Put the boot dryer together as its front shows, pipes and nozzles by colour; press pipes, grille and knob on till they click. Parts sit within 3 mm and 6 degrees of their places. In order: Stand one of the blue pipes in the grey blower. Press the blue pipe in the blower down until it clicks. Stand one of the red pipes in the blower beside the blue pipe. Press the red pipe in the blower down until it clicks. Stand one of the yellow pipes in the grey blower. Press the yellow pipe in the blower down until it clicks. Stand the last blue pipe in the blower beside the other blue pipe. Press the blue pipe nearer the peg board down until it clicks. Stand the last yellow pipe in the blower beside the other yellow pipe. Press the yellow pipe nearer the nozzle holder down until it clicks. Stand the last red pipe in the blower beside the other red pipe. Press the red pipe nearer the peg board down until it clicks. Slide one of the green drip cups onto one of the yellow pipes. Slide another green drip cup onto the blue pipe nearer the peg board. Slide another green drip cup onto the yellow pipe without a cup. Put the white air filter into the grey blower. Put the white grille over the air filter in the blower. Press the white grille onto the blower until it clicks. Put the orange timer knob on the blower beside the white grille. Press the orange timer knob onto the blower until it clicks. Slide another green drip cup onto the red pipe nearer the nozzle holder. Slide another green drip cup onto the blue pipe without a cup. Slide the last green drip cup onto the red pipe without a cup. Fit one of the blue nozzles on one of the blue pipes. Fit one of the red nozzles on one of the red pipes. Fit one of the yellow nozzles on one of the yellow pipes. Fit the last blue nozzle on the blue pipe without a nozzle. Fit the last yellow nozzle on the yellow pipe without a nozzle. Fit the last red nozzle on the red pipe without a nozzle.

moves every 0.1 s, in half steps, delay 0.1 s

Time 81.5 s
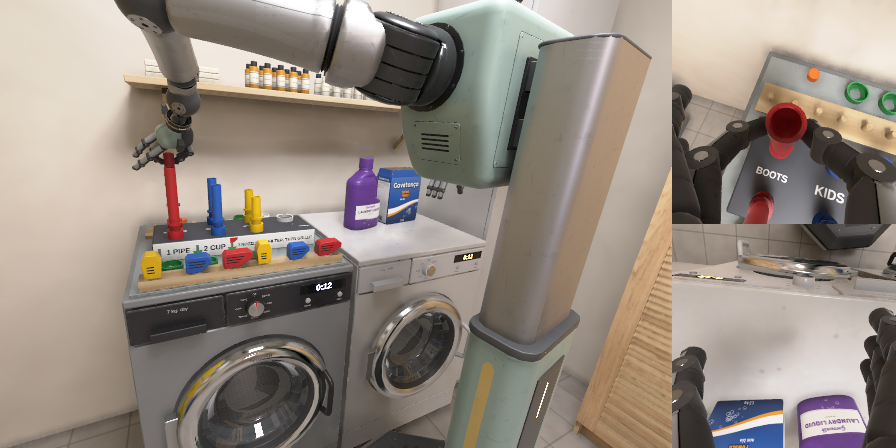C517 R601548520500600500419500441126t500425645i523574647m500574647r477574647e668447516 L380531489453570553576501565020t500520644i523422645m500483646r477412641e434459380

L503510499
L504502498
hold
hold
hold
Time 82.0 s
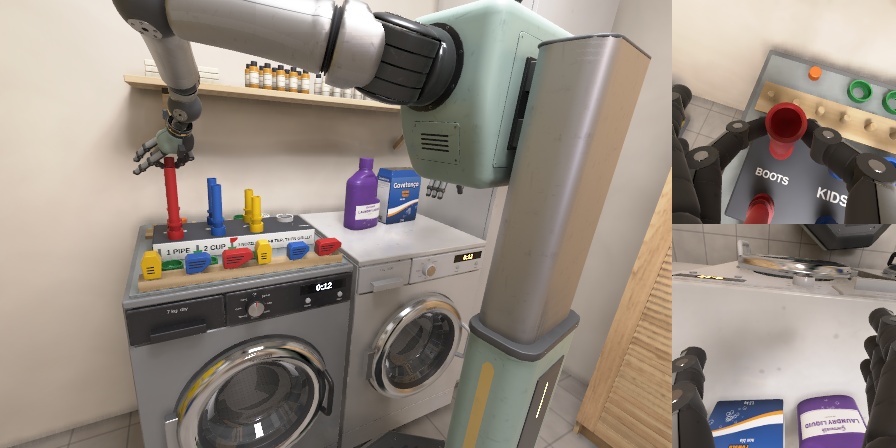C517 R601548520500600500419500441126t500425645i523574647m500574647r477574647e668447516 L380533489452570553576502565020t500520644i523422645m500483646r477412641e434460380

hold
L500504500494500494500t500485494m500525489
L500510500489500488500t500501500m500501500
L500512500485500486500m500499500
L500510500485498486500
L500504500485498486500t500500499
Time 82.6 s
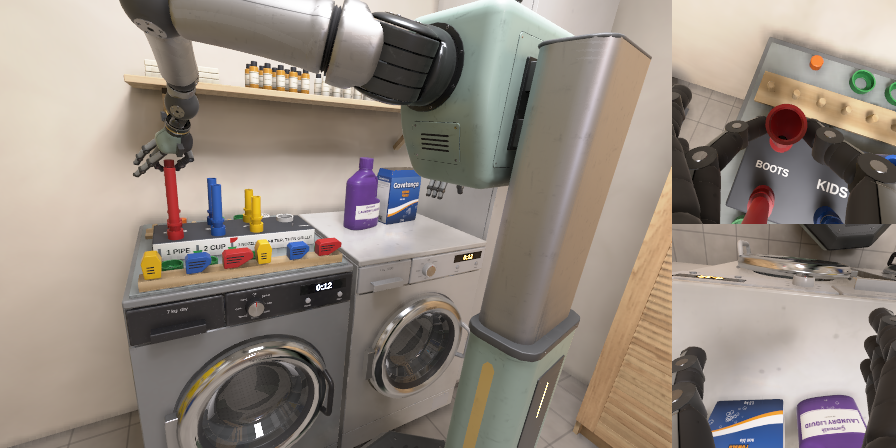C517 R601548520500600500419500441126t500425645i523574647m500574647r477574647e668447516 L380536489457576548576501565024t500523644i523422645m500481647r477412641e434459385

L500500500485500486500t500501500m500500499
L495510504484500488500t500505500i500498499m500496500r500499499
L490524513484500488500t500510500i500488494m500490499r500492494
L485536521485500486500t500513501i500483491m500487500r500489492
L481542526487500487500t500513501i500484490m500487500r500490492
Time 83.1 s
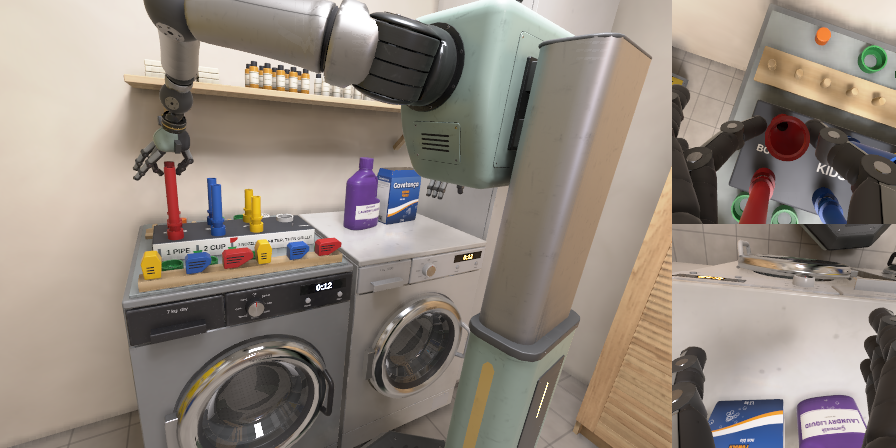C517 R601548520500600500419500441126t500425645i523574647m500574647r477574647e668447516 L379539490467587537575501566032t500527644i523418643m500477647r477411640e436458399

L483540523486500489500t500511500i500489492m500490500r500492493
L487532518486500489500t500506500i500493494
L495524508t500502500i500492493r500496497
L499524502
L500526493i500496496r500499499
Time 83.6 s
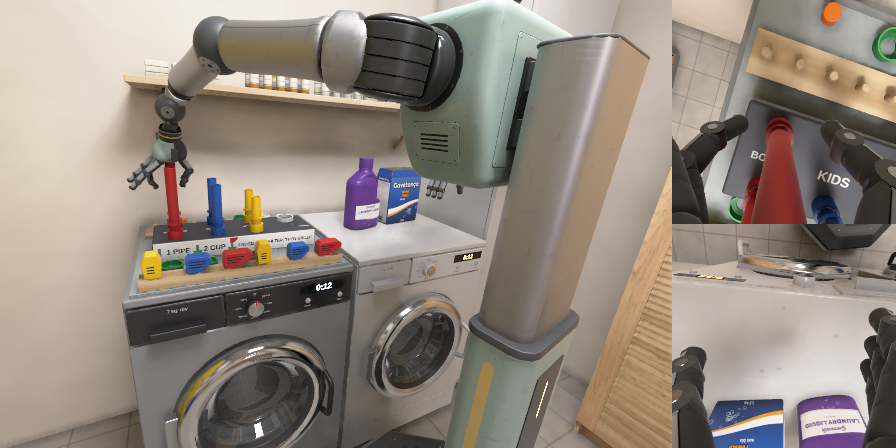C517 R601548520500600500419500441126t500425645i523574647m500574647r477574647e668448516 L375551497478594526576500565059t500540645i523401632m500463646r477398629e443467423

L501526494i500496497
L500536496
L497542498i500497497
L497542498500500500500i500499499r500498498
hold
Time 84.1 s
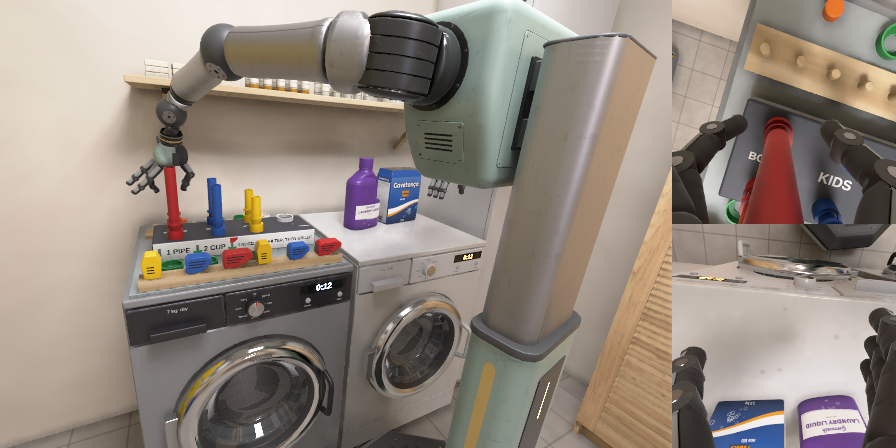C517 R602548520500600500419500441126t500425645i523574647m500574647r477574647e668447517 L376553496478594526575500566059t500539645i523397629m500462646r477401633e445469426

hold
Lr500497498
L494534499t500498500m500502500r500495496
L494510499t500495500m500505500
L495482497t500492500m500508500
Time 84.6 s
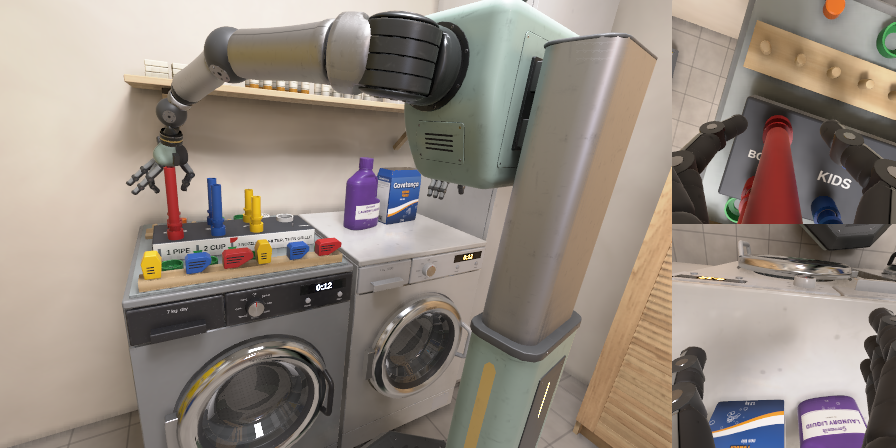C517 R602548520500600500419500441126t500425645i523574647m500574647r477574647e667447517 L376553496479594525575500566059t500539645i523397629m500463646r477400631e445470427

L503456483t500489500m500510500
L519438465t500488500m500511500
L527440460t500488500m500512500
L524458470t500488500m500511500
L513480487t500491500m500508500
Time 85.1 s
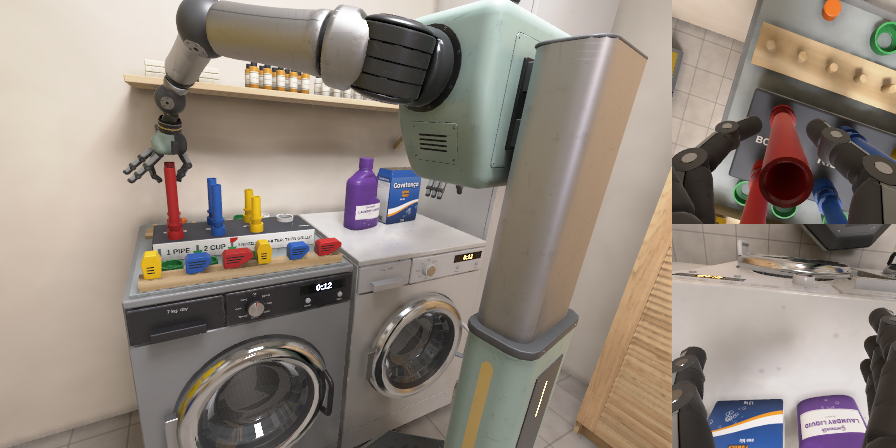C517 R601548520500600500419500441126t500425645i523574647m500574647r477574647e668448516 L378542491477594526575500566032t500526645i523397629m500476646r477399630e440459413

L504494498t500497499i500503502m500503499r500501500
L500496500i500506505r500502502
L499488497i500506505r500503503
L500482496t500495499i500505504m500506499r500502501
L503480495i500506504r500502501
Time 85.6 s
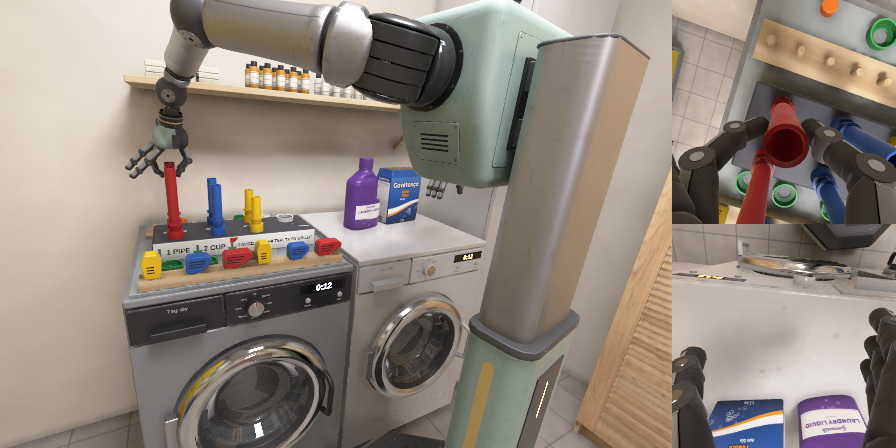C517 R601548520501600500419500441126t500425645i523574647m500574647r477574647e668447516 L380539490478594526576500566024t500523645i523402633m500481646r477402633e440457410

L502486497i500505504r500502502
Lt500494498i500504503r500505504
Lm500505498
Lr500502501
L502496497t500496499m500504499
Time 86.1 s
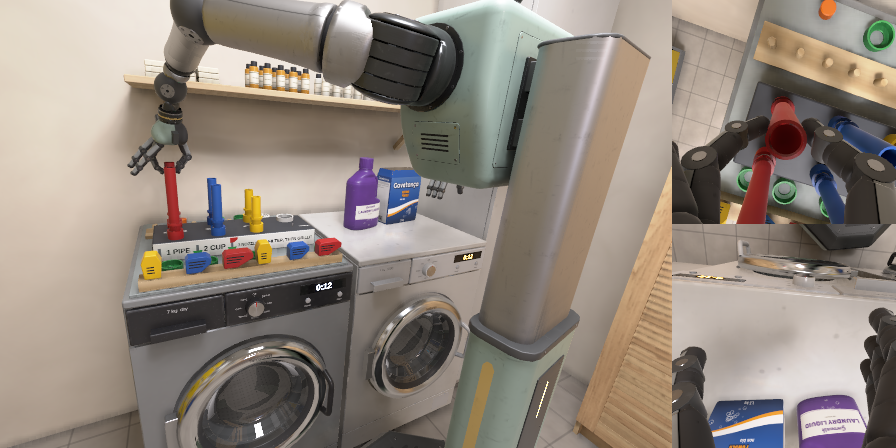C517 R601548520500600500419500441126t500425645i523574647m500574647r477574647e668448516 L380537490478594526576500566023t500522646i523408638m500481647r477407637e440456410

L502496497500498500500t500499500m500501500
Lt500501500i500499500m500499500
Lr500499500
Lt500501500m500499500
L502496497500502500500t500501500i500500499m500499500
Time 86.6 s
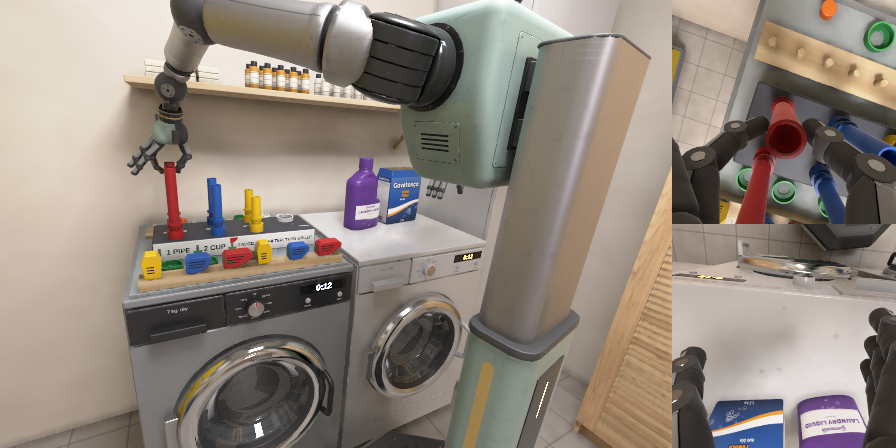C517 R601548520500600500419500441126t500425645i523574647m500574647r477574647e668448516 L380537490477594526575500566026t500524646i523407637m500480647r477406636e440455411

L503492495t500503500i500501500m500497500
L509476489t500506500i500499499m500493500r500498498
L518458483501496498500t500508499i500492494m500491499r500496496
L540450466504482493500t500510499i500490492m500489500r500493494
L566456451507468485500t500511499i500492494m500489500r500491493
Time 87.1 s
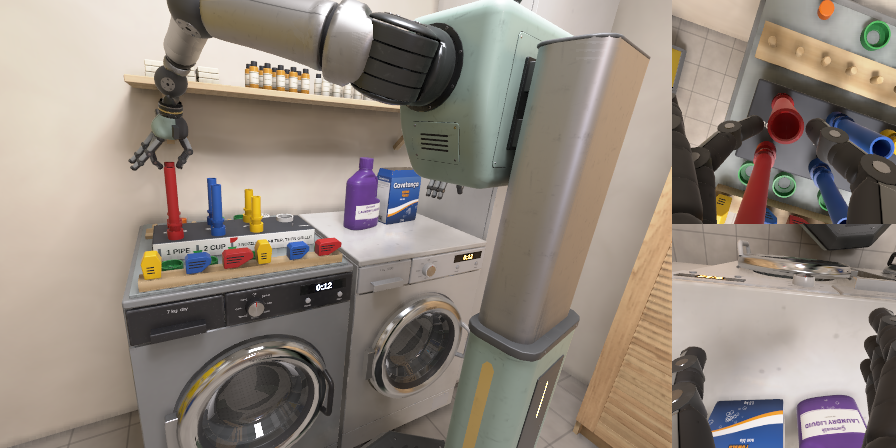C517 R601548520500600500419500441126t500425645i523574647m500574647r477574647e668448516 L381532488478594526575500566037t500529646i523410639m500474647r477406637e440452407

L582466445509458482500t500512500i500495496m500488500
L588476446509450478500t500512500m500488500r500496497
L590486450509444475500t500511500i500496496m500489500r500498498
L590494457510442473500i500496496r500499499
L585500466510442473500r500498498e498506458
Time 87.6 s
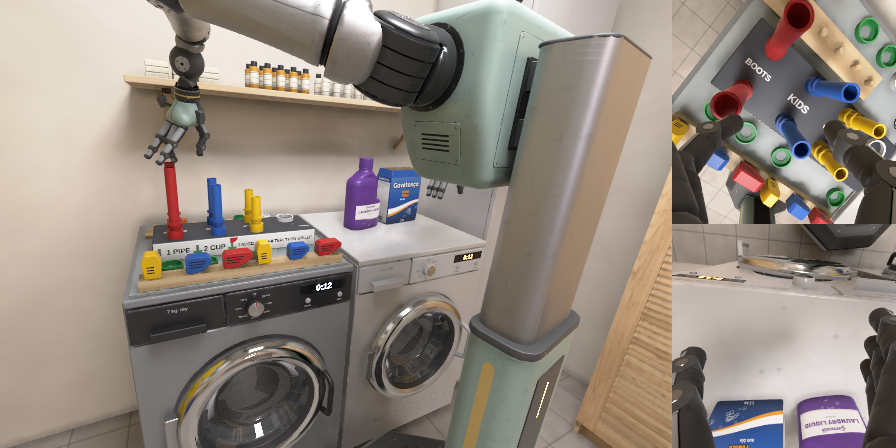C517 R601548520500600500419500441126t500425645i523574647m500574647r477574647e668447516 L405523473484595525536482592072t500545645i523402633m500456647r477399631e436451383

L581506473508442472500i500495496r500497497e501498468
L577514479505442473500e501500479
L572520483505442473500i500497498e499510487
L567526490505440473500i500497497e496516491
L561532493504440474500
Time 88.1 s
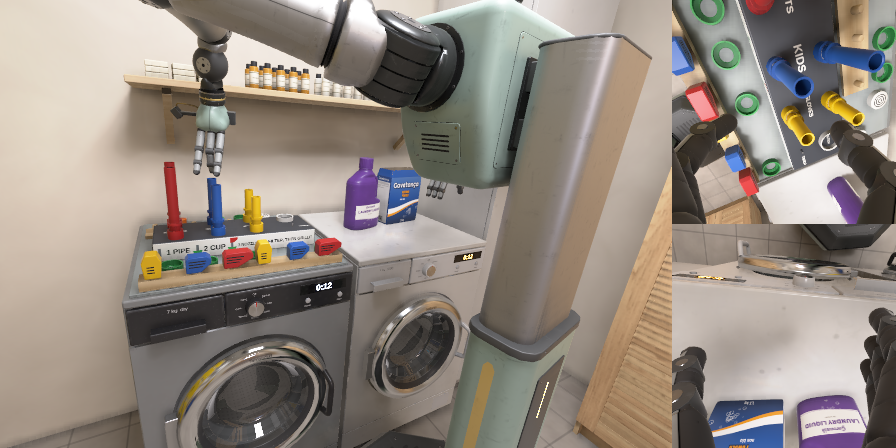C517 R601548520500600500419500441126t500425645i523574647m500574647r477574647e668447516 L424526468492596526483473595077t500548645i523399631m500454647r477400631e436452376

L555538494501440475500
L549542497499440476500
L545548500498440477500
L539554501494438480500
L533560500493438481500e495518530
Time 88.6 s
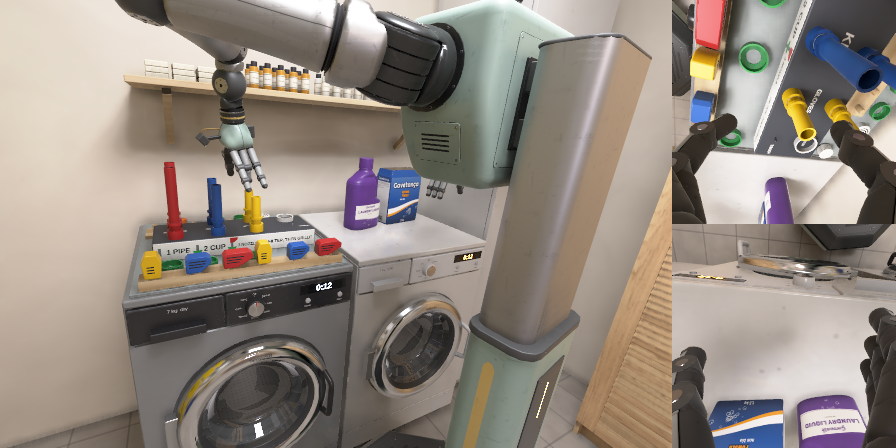C517 R601548520500600500419500441126t500425645i523574647m500574647r477574647e668447516 L438537467500597524430482569077t500548645i523397629m500454647r477400631e435458377

L526562500492438483500e496518533
L522568499490438486500e496524540
L514572500487440490500e497526546
L512576500486440492500e498532548
L507578500485440493500e500532549
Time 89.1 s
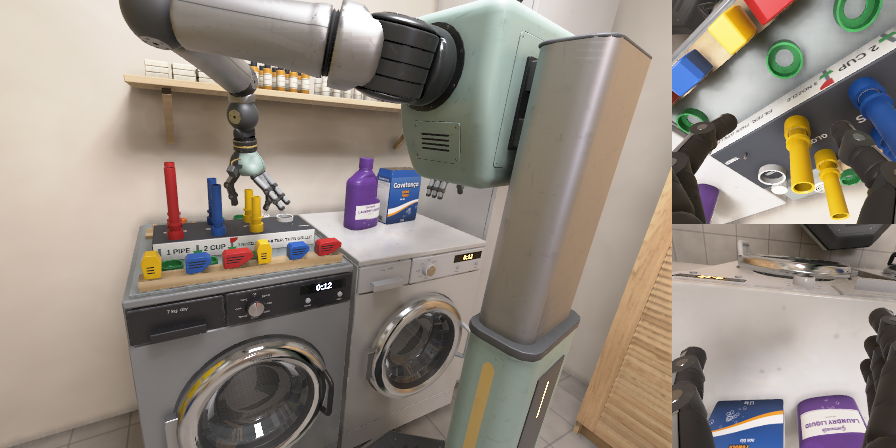C517 R601548520500600500419500441126t500425645i523574647m500574647r477574647e668447516 L445556468502599515402499519077t500548645i523397629m500454647r477400631e434464387

L504584498486440496500e503546552
L499584497487442499500
L498582496486450500500
L497572498489460503500
L499542497494478501500
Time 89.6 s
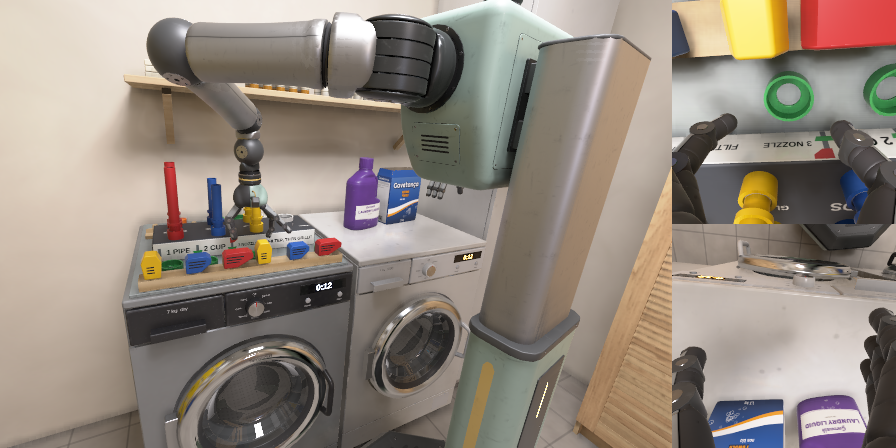C517 R601548520500600500419500441126t500425645i523574647m500574647r477574647e668448516 L445578468501600502406501465077t500548645i523397629m500454647r477400631e435475400

hold
hold
hold
L498512499t500499500m500501500r500498498
L497526501t500496500m500505500
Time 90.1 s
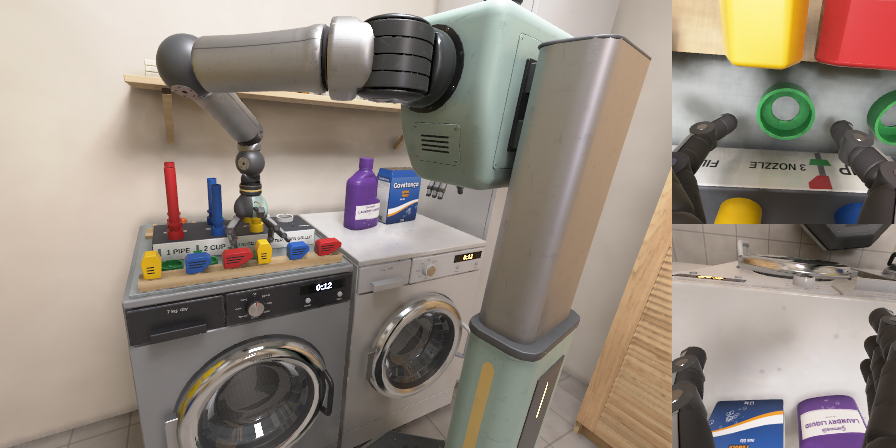C517 R601548520500600500419500441126t500425645i523574647m500574647r477574647e668448516 L445584468500600500410500456077t500548645i523397629m500454647r477400631e436479403

L497530501500498500500
L497526501t500496500m500505500r500497497
L498520499m500505500
L501516498t500496500m500505500
L501510498t500496500m500505500
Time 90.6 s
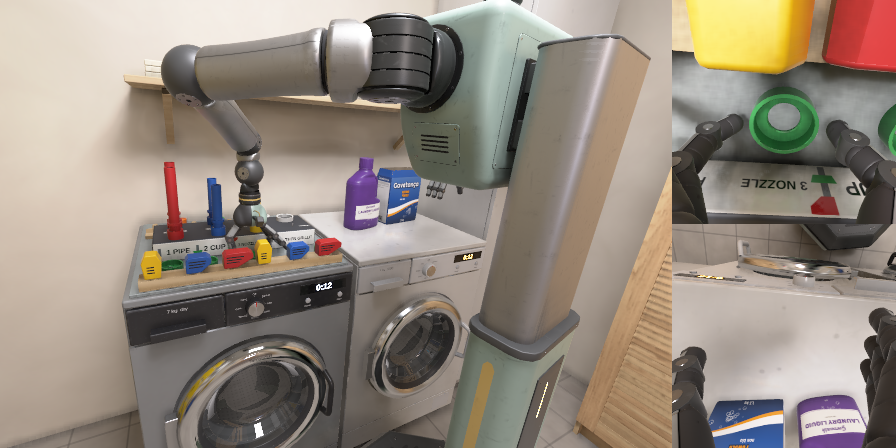C517 R601548520500600500419500441126t500425645i523574647m500574647r477574647e668448516 L444591468500600499410500455067t500544645i523397629m500459647r477401632e436482405

L501506498t500496500m500505500
Lt500495500m500505500
L501500498t500495500m500505500
Lt500495500m500505500
Lt500500499m500501500
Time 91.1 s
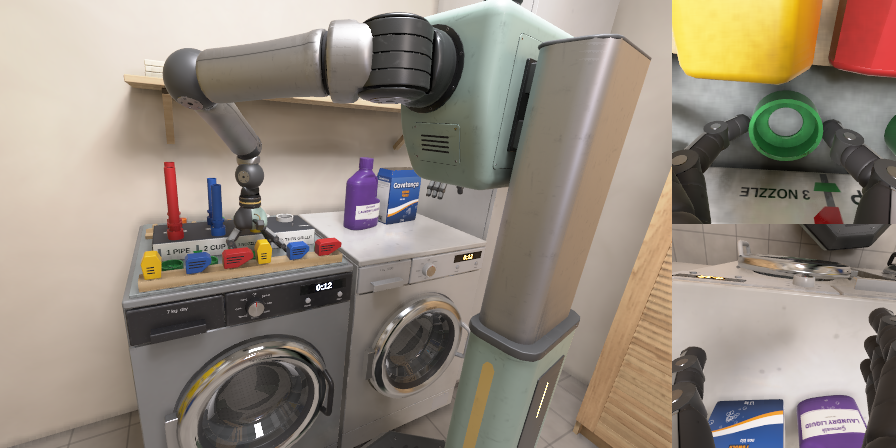C517 R601548520500600500419500441126t500425645i523574647m500574647r477574647e668448516 L444593468500600500410500456056t500539645i523397629m500465647r477401632e436483405

Lt500495499i500502502m500509498r500497498
Lt500490498i500506505m500516496r500501500
L499496497t500486498m500521495r500504503
L501488498i500506505r500506505
L501478498t500485497i500506505m500520495r500506505
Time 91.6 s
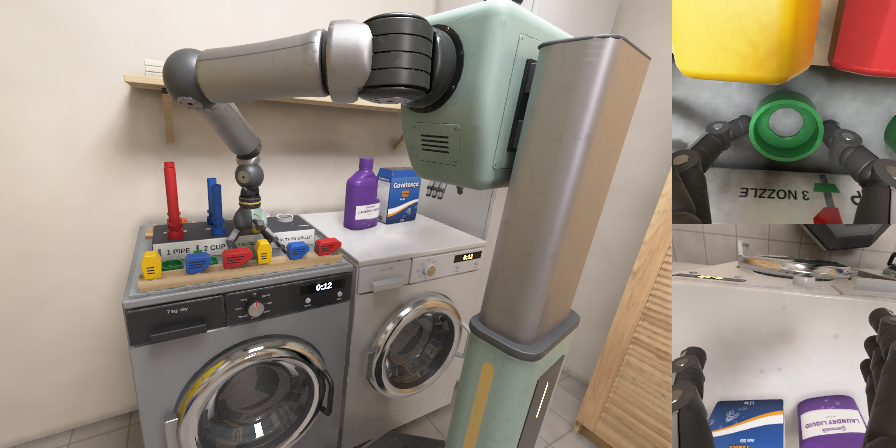C517 R601548520500600500419500441126t500425645i523574647m500574647r477574647e668448516 L444593468500600500410500455052t500538645i523402633m500468646r477402633e436483405

L501468498i500507505r500507505e498482499
L502450501i500507505r500506504e498468503
L502432504498500499500t500486498i500507504r500505504e498464503
L504416509497500498500i500507504r500506504e499460506
L506406513495500497500i500506504e503444514
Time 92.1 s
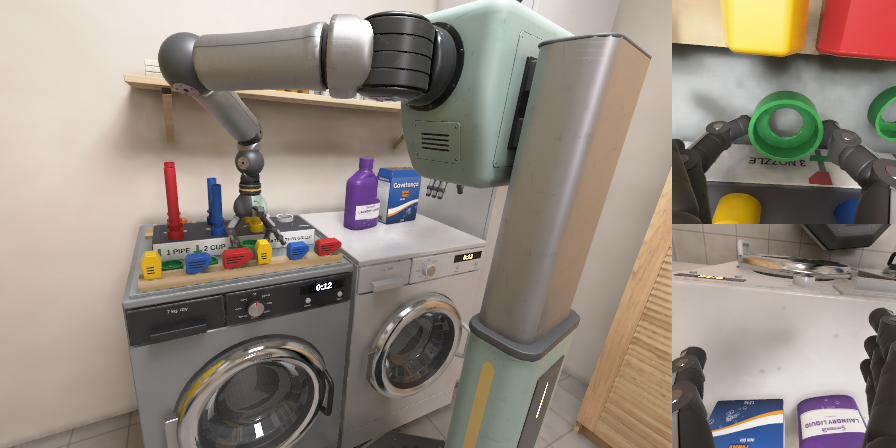C517 R601548520500600500419500441126t500425645i523574647m500574647r477574647e668447516 L444580469501600499410500456052t500537645i523412640m500468646r477411640e436475404

L506400518495500497500i500506503r500502501e510424522
L504404519e515424526
L505404526498502499500e519426526
L502412534501502498500i500503501r500501501e522432528
L497430554504502500500
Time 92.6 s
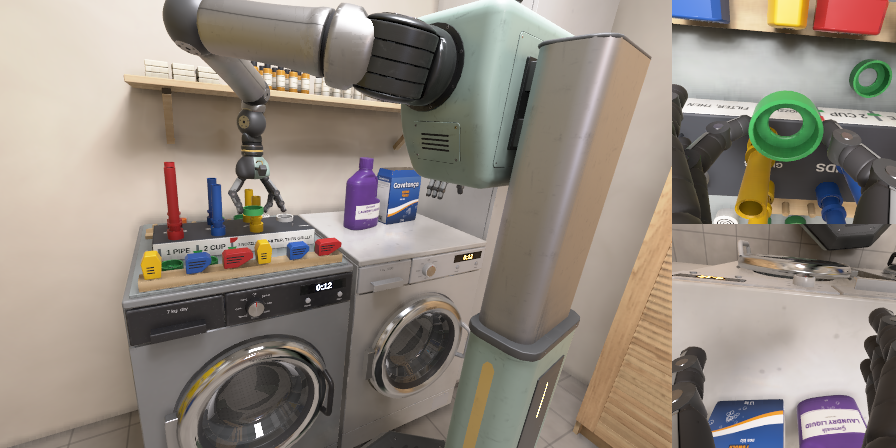C517 R601548520500600500419500441126t500425645i523574647m500574647r477574647e668448516 L446554475503600497410501457052t500537645i523420644m500468646r477414642e440455409

L490456572505500503500
L488488568504498505500r500497498
L488508556
L493510531
hold
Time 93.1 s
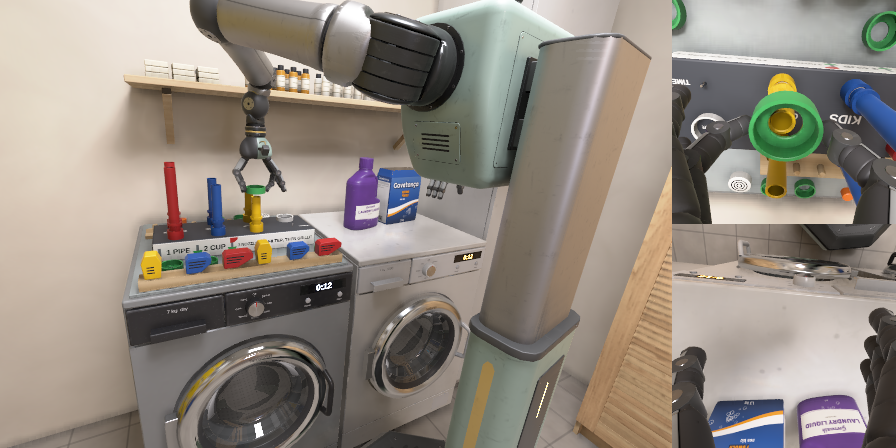C517 R601548520500600500419500441126t500425645i523574647m500574647r477574647e668447516 L444547491501600499410500456052t500537645i523421645m500468646r477414642e445453420

L500498493502498501500
hold
hold
L503504499502502501500
L504508498
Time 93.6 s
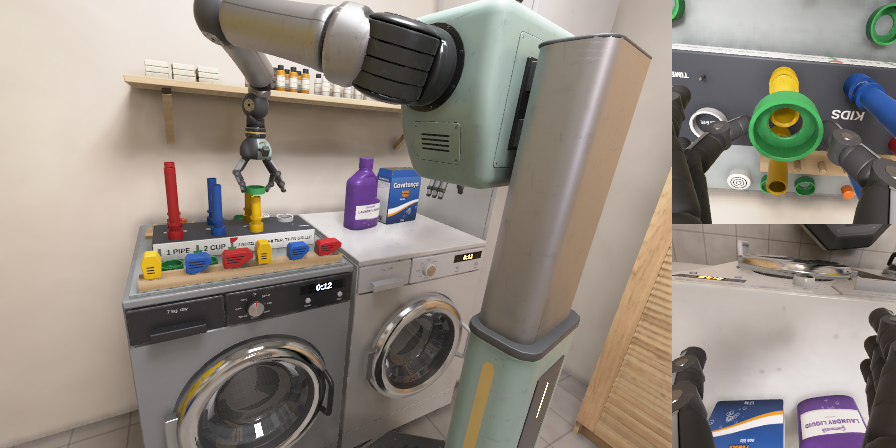C517 R601548520500600500419500441126t500425645i523574647m500574647r477574647e668447516 L443547492500600500411500455052t500537645i523421645m500468646r477414642e445454421

L503510495
L500512496
L500514496502500501500
L501516498
L501510498
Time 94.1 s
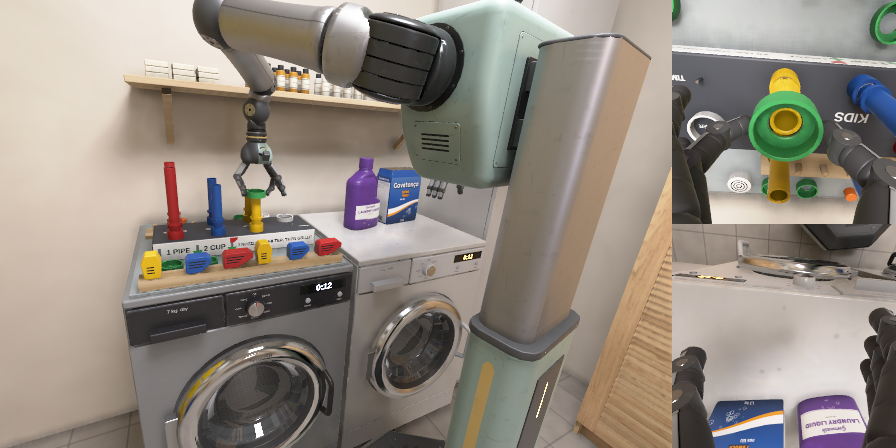C517 R601548520500600500419500441126t500425645i523574647m500574647r477574647e668448516 L444551492499600501410500456052t500537645i523421645m500468646r477414642e444455421

hold
hold
L500498496
L500500496t500487498i500501501m500519496
L499510497t500489498m500516497
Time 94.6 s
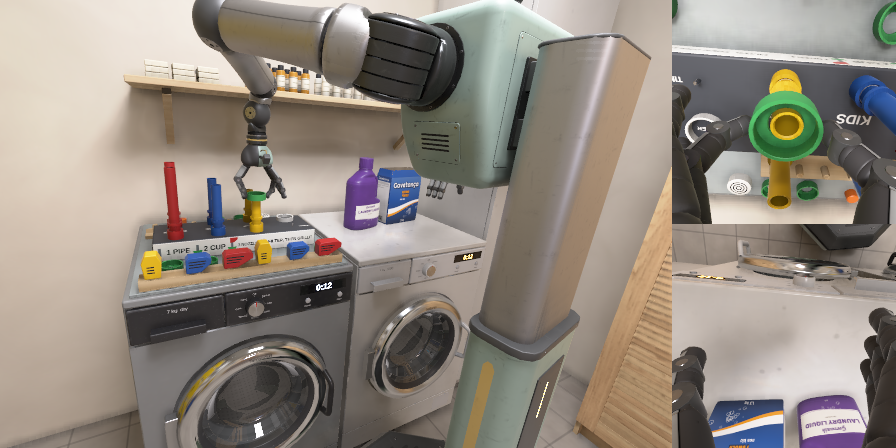C517 R601548520500600500419500441126t500425645i523574647m500574647r477574647e668448516 L444552492499600501410500456052t500537645i523421645m500468646r477414642e444456421

L499522497t500491499m500514498
L499532497t500492499i500501500m500513498
L501534498m500512498
L502536497t500493499m500511498e505514515
L500534496e504512512
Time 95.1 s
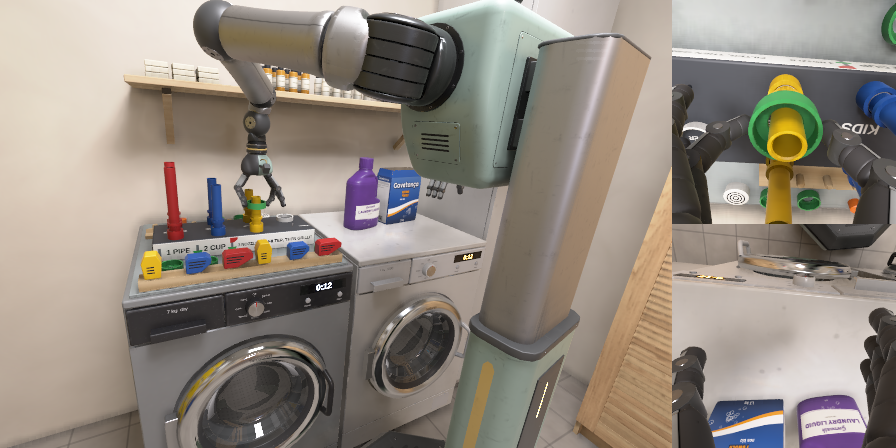C517 R601548520500600500419500441126t500425645i523574647m500574647r477574647e668448516 L444560492499600501410500456052t500537645i523423645m500467647r477414642e444460422

L502530497t500494499i500499500m500510498e503518511
L500526496i500498499r500497498
L499514497i500498499
Li500498499r500496498
Li500498499
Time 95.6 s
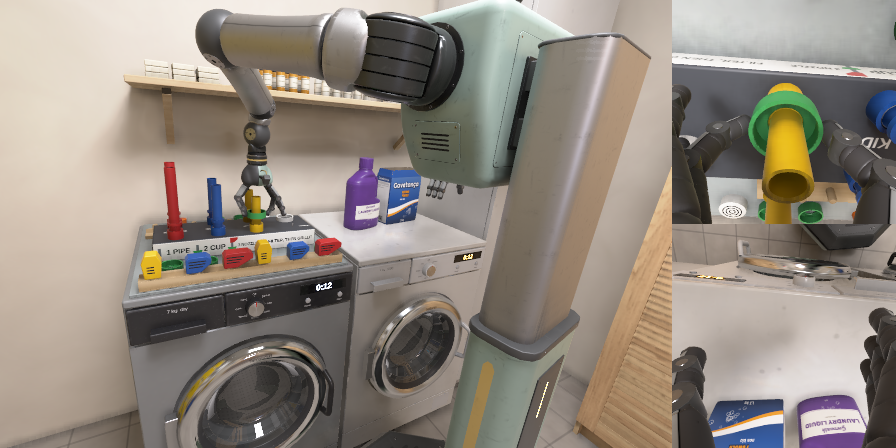C517 R601548520500600500419500441126t500425645i523574647m500574647r477574647e668447516 L444566492499600501410500456053t500538645i523421644m500467647r477412641e444463424

Lm500509498
Lt500495500m500507499
Lt500498500i500501500m500502500r500501500
L499500497500498500500t500501500m500499500r500501501
Lr500501501
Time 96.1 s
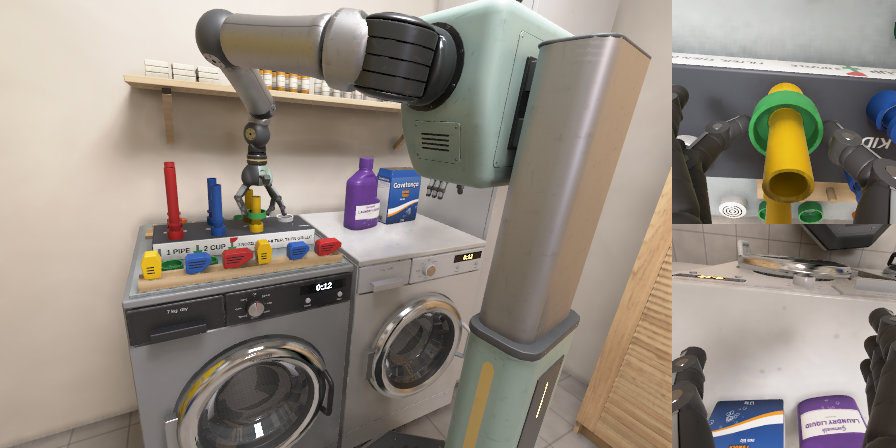C517 R601548520500600500419500441126t500425645i523574647m500574647r477574647e668447516 L444566492499600501410500455055t500538645i523421644m500466647r477411640e444463424

L501500498500502500500t500501500
Lt500501500m500499500
Lt500504500m500497500
Lt500508500i500492497m500492500r500496497
L500498496t500507500i500488494m500492500r500494496
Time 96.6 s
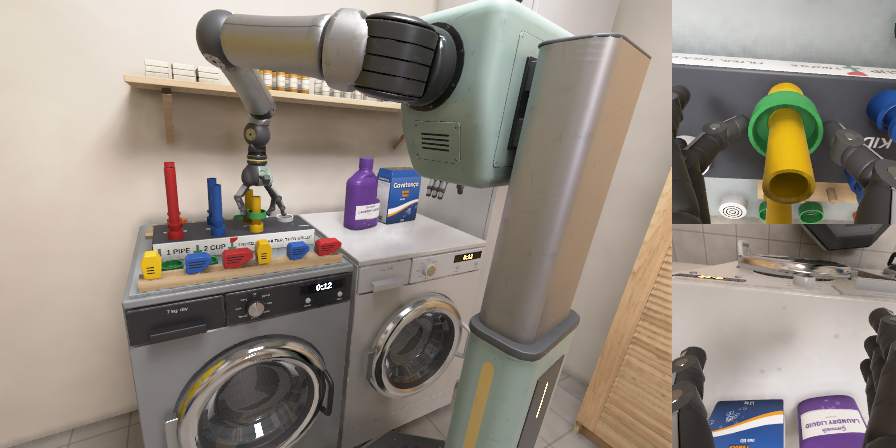C517 R601548520500600500419500441126t500425645i523574647m500574647r477574647e668447516 L444567492499600501410500456062t500542645i523419643m500462647r477411640e444463424

L500494496t500504500i500484490r500494495
L500490496t500501500i500487491r500493494
L500476496i500489491r500492494
L499464487502498501500i500493494r500492494
L493466455508498505500i500495496
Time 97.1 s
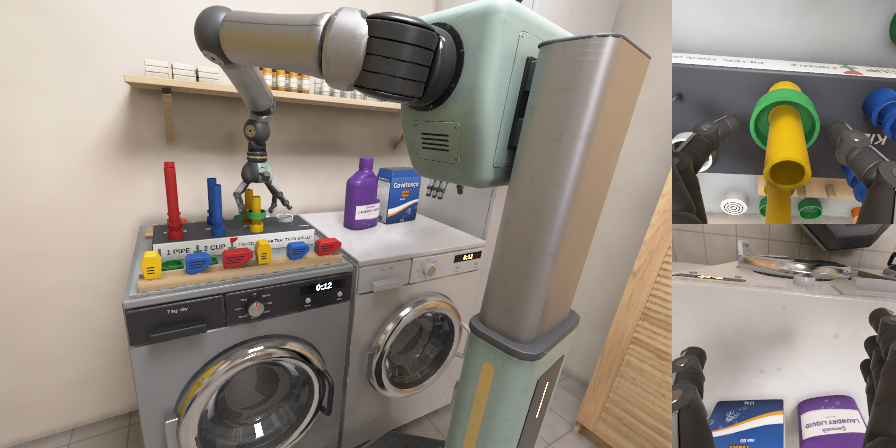C517 R601548520500600500419500441126t500425645i523574647m500574647r477574647e668447516 L444563492499600501410500456071t500545645i523401632m500457647r477401632e444462423

L486478421514498508500r500498498
L477490405517496511500
L466498408517494511500r500498498
L451508420516490512500e481508394
L438520433514488511500
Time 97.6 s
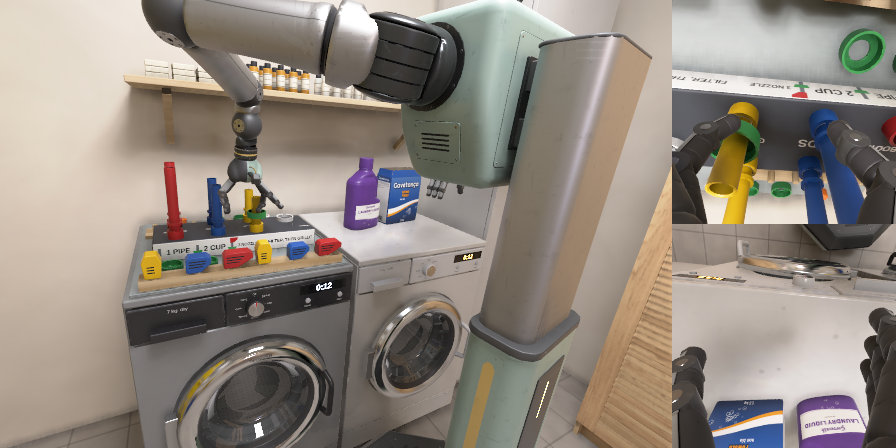C517 R601548520500600500419500441126t500425645i523574647m500574647r477574647e668448516 L435560469488598516413497451071t500545645i523397629m500457647r477399631e435460391

L439536447512486507500e492538426
L443554455510482506500e494554442
L451568458511482505500e497550451
L462574460511484505500
L472572466510486504500
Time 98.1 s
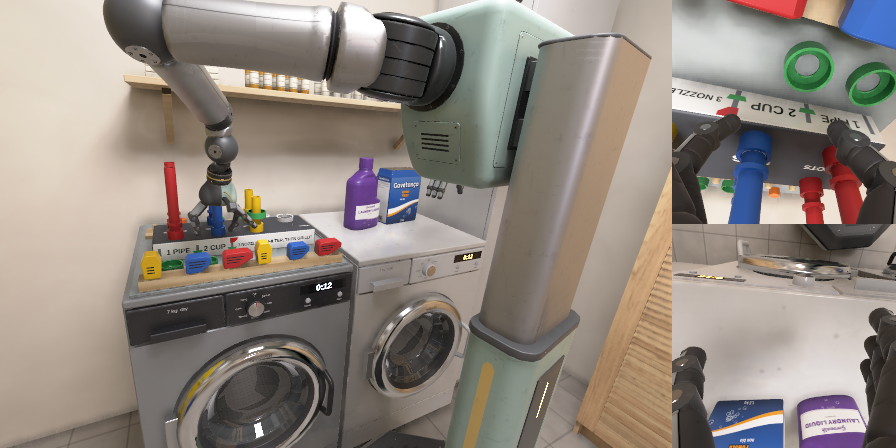C517 R601548520500600500419500441126t500425645i523574647m500574647r477574647e668447516 L421573459481595523421498439071t500545645i523397629m500457647r477399631e433469377

L483562475508490503500
L494538487
L500510496
hold
hold
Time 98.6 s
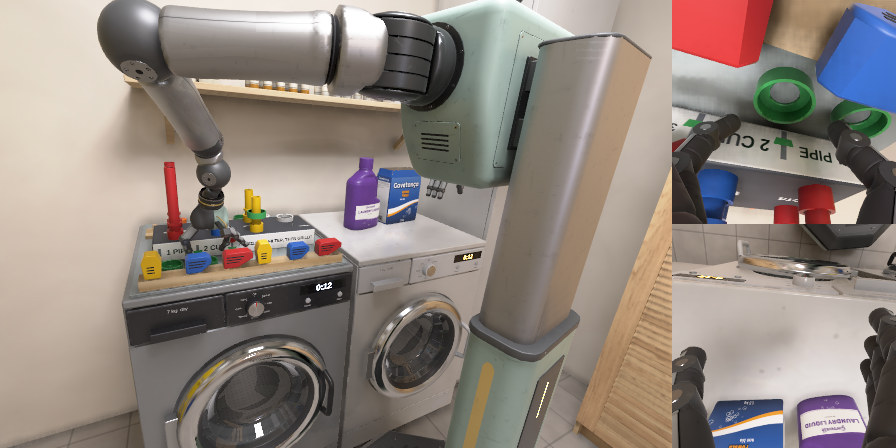C517 R601548520500600500419500441126t500425645i523574647m500574647r477574647e668447516 L417584454478594526424500434071t500545645i523397629m500457647r477399631e434476372

hold
L501498498
L501508498t500497500m500503500r500498498
L501524498t500495500m500505500
L503534499
L501532498t500495500m500505500r500498498e501526510
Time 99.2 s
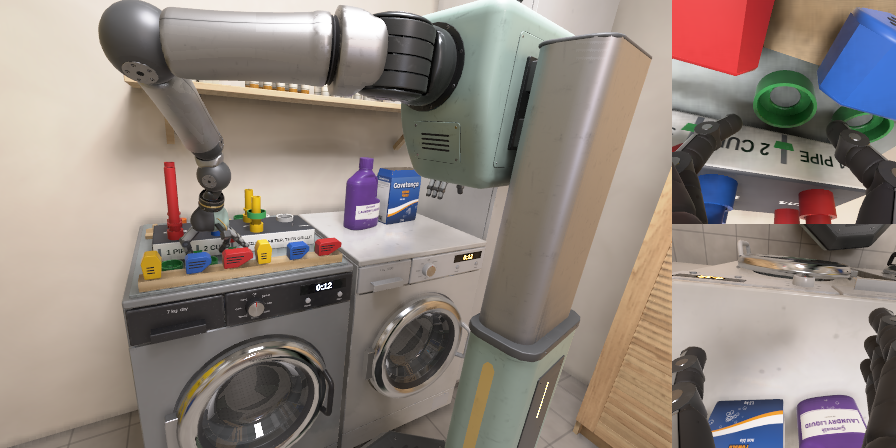C517 R601548520500600500419500441126t500425645i523574647m500574647r477574647e668447516 L417587454478594526424500435067t500544645i523397629m500459647r477399631e434477373

L500524500t500495500m500505500e500520507
L500516496t500495500m500505500
L501506498t500495500m500505500
Lt500495500m500505500
Lt500497499i500501501m500505499r500498498
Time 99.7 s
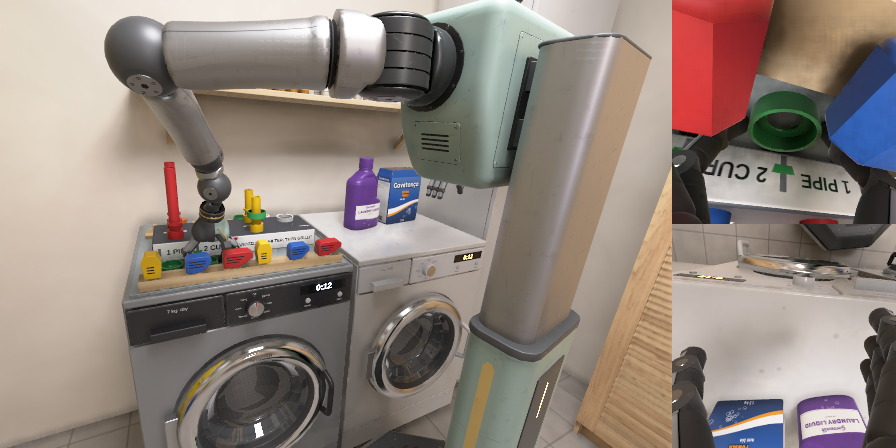C517 R601548520500600500419500441126t500425645i523574647m500574647r477574647e668447516 L417593455478594526424500435055t500538645i523397629m500465647r477400631e434480375

Lt500492499i500503503m500513498r500501500
Lt500488497i500506505m500520495r500504503
Lt500487497i500507506m500521495r500506504
L499498497t500486498i500507505m500522495r500505503
L499492497t500487498i500506505r500502502
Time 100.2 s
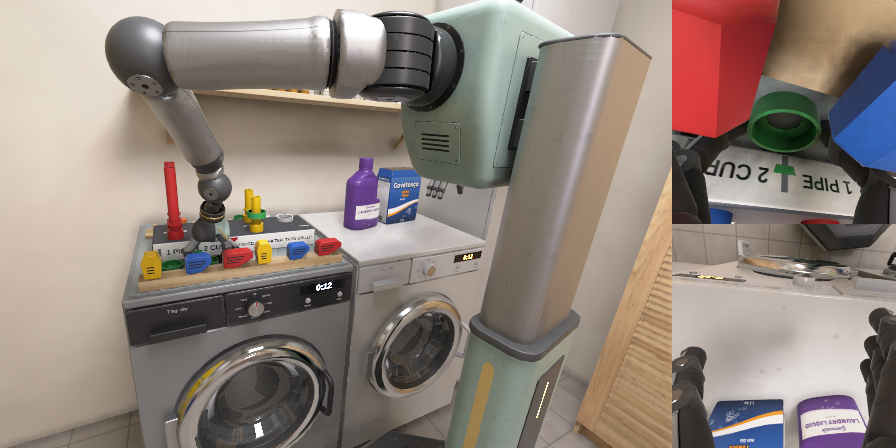C517 R601548520500600500419500441126t500425645i523574647m500574647r477574647e668447516 L418593455478594526424500435052t500536645i523403634m500466646r477409638e434481375

L501484498i500507505
L502474501i500507504r500499499
L503458499
L508438498i500505503r500502501
L514420500500498500500i500506503r500504502
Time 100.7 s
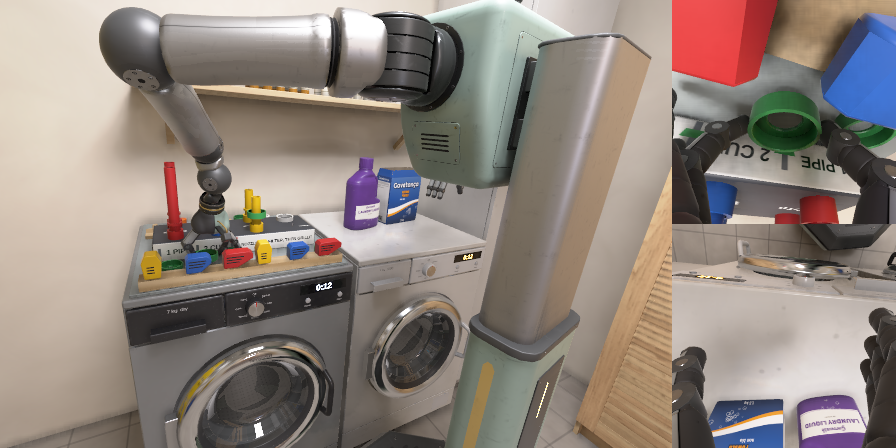C517 R601548520500600500419500441126t500425645i523574647m500574647r477574647e668447516 L418586454478594526424500435052t500536645i523413641m500467646r477411640e434479372

L518406504503496499500
L519400507503494499500i500504502r500505503e502464489
L515398510501492498500i500504502r500505502
L511396516499488497500
L502398523500484496500e499458528
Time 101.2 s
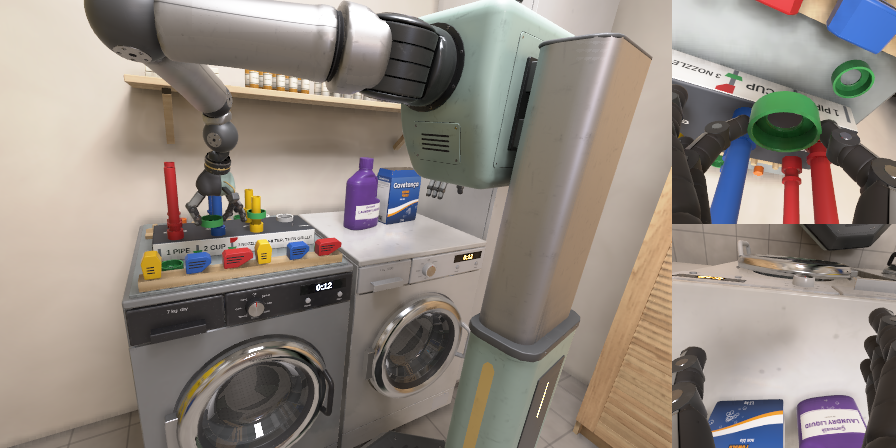C517 R601548520500600500419500441126t500425645i523574647m500574647r477574647e668447516 L422557457477594526429502430052t500536645i523421645m500467646r477419644e435469367

L490404534500476496500i500502501r500503501e499452544
L476412546500466493500e499454563
L467428560500460493500e501456585
L459444573499456494500e507452606
L459464585498456499500e519448625
